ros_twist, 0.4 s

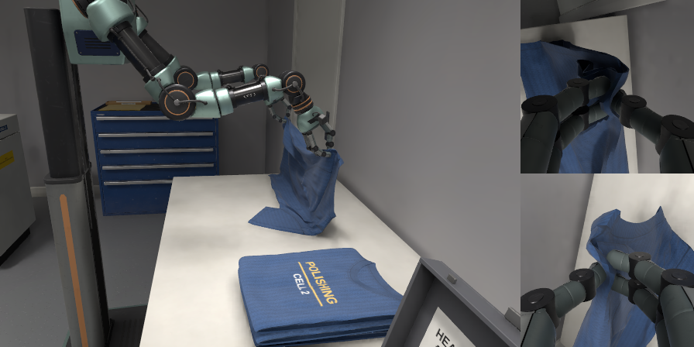R 696 -297 280, 52 -3 -85, -83 -26 -50, 0, tips 0 -7 145, 12 7 146, -12 7 146. L 732 280 280, 52 -3 -86, 83 -24 51, 0, tips 0 8 145, 12 -5 146, -12 -5 146. Base. Camera 254 -1328 559, 21 93 -31, 98 -22 2

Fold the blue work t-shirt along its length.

right_twist: {linear: {x: 0.039, y: -0.003, z: -0.051}, angular: {x: 0.03, y: -0.03, z: -0.02}}
right_gripper: {position: 0.000}
right_thumb: {thumb_x: 0.000, thumb_y: 0.000, thumb_z: 0.000}
right_index: {index_x: 0.000, index_y: 0.000, index_z: 0.000}
right_middle: {middle_x: 0.000, middle_y: 0.000, middle_z: 0.000}
left_twist: {linear: {x: 0.042, y: -0.002, z: -0.049}, angular: {x: -0.02, y: -0.03, z: 0.03}}
left_gripper: {position: 0.000}
left_thumb: {thumb_x: 0.000, thumb_y: 0.000, thumb_z: 0.000}
left_index: {index_x: 0.000, index_y: 0.000, index_z: 0.000}
left_middle: {middle_x: 0.000, middle_y: 0.000, middle_z: 0.000}
cmd_vel: {linear: {x: 0.000, y: 0.000}, angular: {z: 0.000}}
